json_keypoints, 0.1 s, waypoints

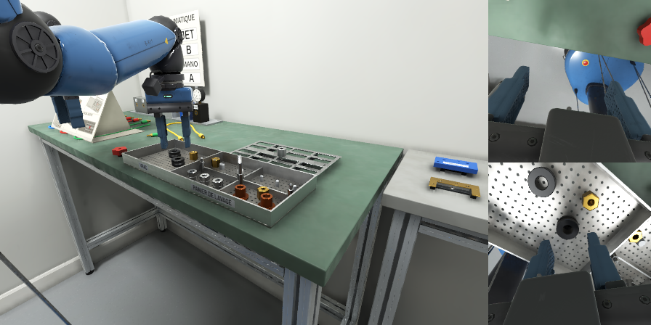R 456 -17 64, 0 -1 -100, 72 -70 0, 43. L 342 297 98, 0 0 -100, 0 -100 0, 94. Base. Camera 131 -497 224, 72 60 -36, 64 -77 -2
{"right": {"points": [456.9, -16.0, 183.9, 433.8, 5.3, 63.9, 478.9, -38.4, 63.9]}, "left": {"points": [341.9, 296.4, 218.5, 342.2, 239.5, 98.4, 342.1, 353.5, 98.5]}, "base": [0.0, 0.0, 0.000]}

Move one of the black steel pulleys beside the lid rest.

{"right": {"points": [457.6, -12.8, 172.4, 434.9, 9.4, 52.5, 479.9, -34.3, 52.3]}, "left": {"points": [341.1, 295.6, 218.4, 341.2, 238.5, 98.4, 341.1, 352.5, 98.3]}, "base": [0.5, 0.0, 0.000]}
